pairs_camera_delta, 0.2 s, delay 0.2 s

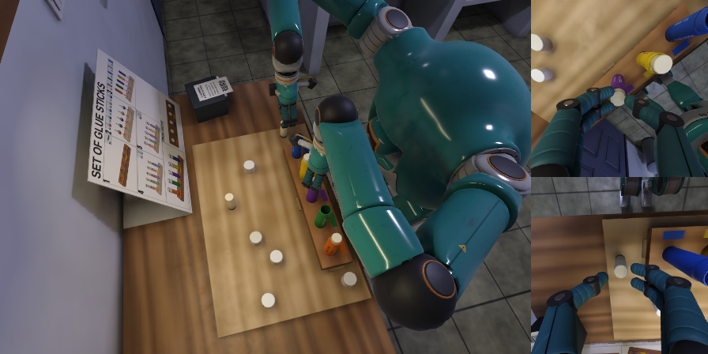R 58 -181 883, 2 50 87, 24 84 -49, 31, tips 0 -24 145, 12 23 146, -12 24 147. L 128 4 727, 1 48 87, 52 -75 41, 13, tips 0 15 145, 12 -15 147, -12 -14 146. Base. Camera 780, -1 -49 -87

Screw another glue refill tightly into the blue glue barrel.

R: position x=+0 y=+0 z=+0 grip=+1 thumb thumb_x=+0 thumb_y=-1 thumb_z=+0 index index_x=+0 index_y=+0 index_z=+0 middle middle_x=+0 middle_y=+0 middle_z=+0 | L: position x=+0 y=+3 z=+1 rotation rx=+0.4 ry=+25.7 rz=+46.7 grip=-13 thumb thumb_x=+0 thumb_y=-15 thumb_z=-7 index index_x=+0 index_y=+14 index_z=-5 middle middle_x=+0 middle_y=+11 middle_z=-4 | base forward=+0 left=+0 turn_left=+0.0
